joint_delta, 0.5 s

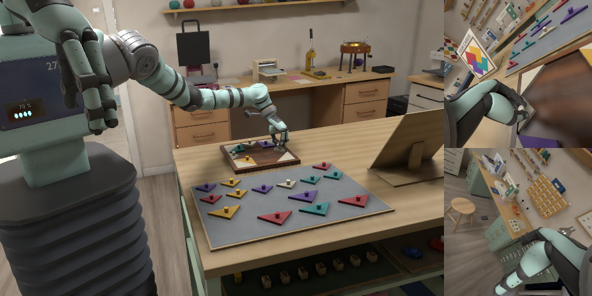R joints 122 48 -92 95 -116 86 -131, 503 -43 443, 0 0 -100, 100 0 0, 81, tips 13 -10 103, 18 89 104, 3 90 105. L joints -27 44 61 54 105 -86 -48, 52 746 35, 0 0 -100, -99 -16 0, 4, tips 12 -30 105, 20 -47 106, 5 -46 105. Torso joints 367. Base. Camera 829 -135 522, -73 57 -39, 64 77 -6

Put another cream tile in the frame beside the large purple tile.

L514515500461498501479496t500495499i499503499m500502499 B500500500
